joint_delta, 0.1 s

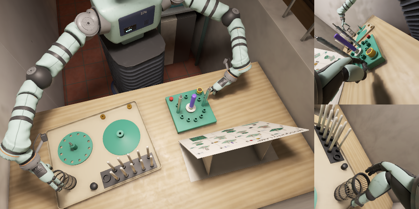R joints 63 76 -34 42 119 -79 -13, 598 -595 149, 0 0 -100, 98 19 0, 75, tips 13 -4 105, 20 83 106, 5 83 106. L joints 59 59 -47 85 127 -76 -35, 546 203 35, 0 -5 -100, -14 99 -5, 0, tips 28 -65 80, 24 -92 102, 5 -34 54. Torso joints 190. Base. Camera 905 -325 1000, -41 22 -89, 49 87 -1

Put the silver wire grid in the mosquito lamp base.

R496494501496496508495501t501500499m500500500 L504497486497477496508500t500500500i498523504m500499500 B500500500
